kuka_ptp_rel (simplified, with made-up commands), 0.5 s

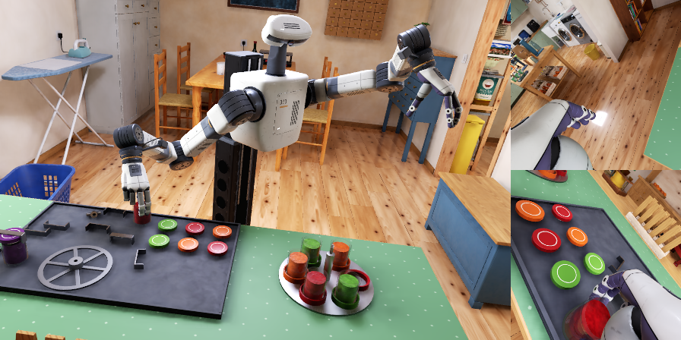R joints -44 6 100 121 77 -94 -36, 24 -571 61, 0 0 -100, 91 -41 0, 48, tips 15 15 124, 24 78 125, 6 78 125, -10 40 63, -21 40 56. L joints 110 6 -71 65 68 -98 54, 629 -19 414, 0 0 -100, -100 0 0, 96, tips 15 12 123, 21 -106 124, 4 -106 125, -13 -107 122, -28 -104 102. Torso joints 616. Base. Camera 920 -1146 684, -57 71 -42, 75 65 9

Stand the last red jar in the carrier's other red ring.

R: PTP_REL {A1 -1.31, A2 4.00, A3 0.97, A4 5.01, A5 2.64, A6 -2.81, A7 7.58}
R: GRIP(32.8)
R: SET_thumb({thumb_x -0.5, thumb_y 1.7, thumb_z -0.4})
R: SET_index({index_x 0.0, index_y -2.3, index_z 0.4})
R: SET_middle({middle_x 0.0, middle_y -2.2, middle_z 0.1})
R: SET_ring({ring_x 0.1, ring_y -0.1, ring_z -4.6})
R: SET_little({little_x 0.3, little_y 0.6, little_z -2.9})
L: PTP_REL {A1 -0.04, A2 0.06, A3 0.00, A4 -0.03, A5 0.01, A6 0.05, A7 -0.06}
